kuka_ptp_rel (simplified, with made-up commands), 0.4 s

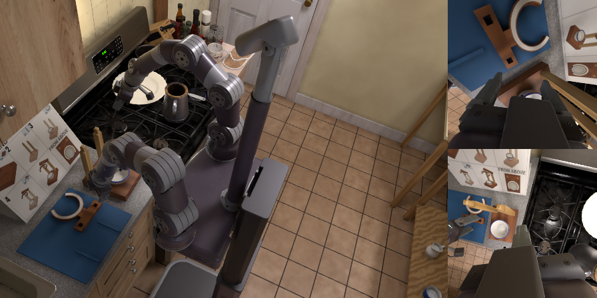R joints 9 10 40 87 31 26 -59, 524 -213 1236, 38 16 -91, 41 -91 1, 0. L joints -20 20 79 57 12 2 66, 466 43 1027, 35 -13 -93, 78 -50 36, 83. Torso joints 956. Base. Camera -175 718 2355, 16 -63 -76, -91 -39 13

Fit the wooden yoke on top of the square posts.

R: PTP_REL {A1 0.00, A2 -0.15, A3 0.04, A4 0.14, A5 0.06, A6 -0.05, A7 -0.06}
L: PTP_REL {A1 3.46, A2 8.54, A3 -12.70, A4 1.52, A5 -3.02, A6 13.34, A7 12.62}
